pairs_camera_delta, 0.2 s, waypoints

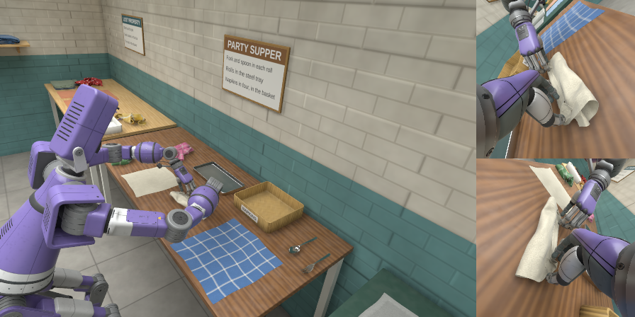R -156 244 1473, 14 80 59, -60 -41 69, 36, tips 15 21 124, 21 73 126, 4 72 125, -13 73 122. L -285 178 1573, -1 84 54, -78 -34 52, 37, tips 15 -21 124, 21 -73 126, 4 -72 125, -13 -73 122. Base. Camera 937, 7 -88 -46

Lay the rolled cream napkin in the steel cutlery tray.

R: position x=+2 y=+2 z=-1 thumb thumb_x=+0 thumb_y=-1 thumb_z=+0 index index_x=+0 index_y=+0 index_z=+0 middle middle_x=+0 middle_y=+0 middle_z=+0 ring ring_x=+0 ring_y=+0 ring_z=+0 | L: position x=-2 y=-1 z=+3 grip=-1 thumb thumb_x=+0 thumb_y=-1 thumb_z=+0 index index_x=+0 index_y=+0 index_z=+0 middle middle_x=+0 middle_y=+0 middle_z=+0 ring ring_x=+0 ring_y=+0 ring_z=+0 | base forward=+0 left=+0 turn_left=+0.0
